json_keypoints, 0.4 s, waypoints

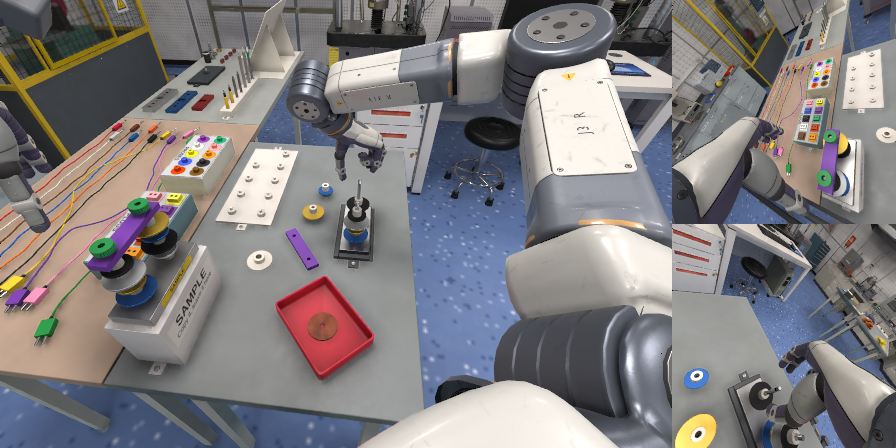R 549 -416 148, 0 -2 -100, -12 -99 2, 56, tips 15 11 124, 24 82 125, 7 82 126, -10 40 66, -21 39 59. L 523 63 329, 0 0 -100, -100 0 0, 96, tips 15 12 123, 21 -106 124, 4 -106 125, -13 -107 122, -28 -104 102. Base. Head -36 45. Camera 115 -48 539, 58 -42 -70, -58 -81 0
{"right": {"points": [548.8, -413.8, 268.1, 553.4, -377.9, 147.5, 544.3, -453.5, 148.7], "thumb": [14.8, 11.2, 124.3], "index": [24.3, 82.4, 125.4], "middle": [6.6, 82.5, 125.6], "ring": [-9.7, 40.3, 65.9], "little": [-21.4, 38.6, 59.0]}, "left": {"points": [523.0, 63.2, 448.5, 465.1, 63.1, 328.5, 581.1, 63.2, 328.6], "thumb": [15.1, 12.0, 123.1], "index": [21.1, -105.7, 124.2], "middle": [4.0, -106.2, 125.3], "ring": [-12.5, -106.9, 121.6], "little": [-28.1, -104.4, 102.2]}, "base": [0.0, 0.0, 0.000], "head": [-0.622, 0.777]}

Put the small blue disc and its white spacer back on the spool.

{"right": {"points": [669.8, -407.4, 179.2, 674.8, -371.7, 58.5, 665.5, -447.8, 60.0], "thumb": [14.9, 11.1, 124.3], "index": [24.3, 82.8, 125.4], "middle": [6.6, 82.3, 125.5], "ring": [-9.7, 40.5, 66.2], "little": [-21.2, 38.6, 59.0]}, "left": {"points": [523.8, 63.2, 448.1, 465.8, 63.2, 328.1, 581.8, 63.2, 328.2]}, "base": [-0.1, 0.0, 0.000]}
